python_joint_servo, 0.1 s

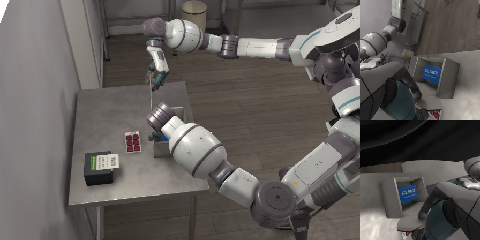R joints 90 37 -36 81 95 -96 -98, 826 -217 213, 45 20 -87, -55 83 -10, 13, tips 22 35 153, 23 82 155, 9 54 93. L joints 111 43 -75 91 109 -66 -84, 807 88 212, 47 -16 -87, 44 89 8, 13, tips 22 -35 153, 23 -83 154, 8 -54 92. Torso joints 439. Base. Camera 742 1097 1296, -3 -71 -71, -100 3 0
right.servo_j([1.569, 0.651, -0.629, 1.415, 1.660, -1.677, -1.718])
right.gripper.move(0.013)
right.move_thumb(0.022, 0.035, 0.153)
right.move_index(0.023, 0.082, 0.155)
right.move_middle(0.009, 0.054, 0.093)
left.servo_j([1.929, 0.743, -1.309, 1.580, 1.906, -1.146, -1.461])
left.gripper.move(0.013)
left.move_thumb(0.022, -0.035, 0.153)
left.move_index(0.023, -0.083, 0.154)
left.move_middle(0.008, -0.054, 0.092)
torso.move(0.439)
base.move(0.000, 0.000, 0.000)

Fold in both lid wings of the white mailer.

right.servo_j([1.509, 0.680, -0.582, 1.488, 1.666, -1.589, -1.567])
right.gripper.move(0.009)
right.move_thumb(0.022, 0.037, 0.153)
right.move_index(0.024, 0.079, 0.155)
left.servo_j([1.908, 0.785, -1.301, 1.658, 1.862, -1.034, -1.292])
left.gripper.move(0.008)
left.move_thumb(0.022, -0.039, 0.153)
left.move_index(0.023, -0.080, 0.154)
left.move_middle(0.008, -0.054, 0.093)
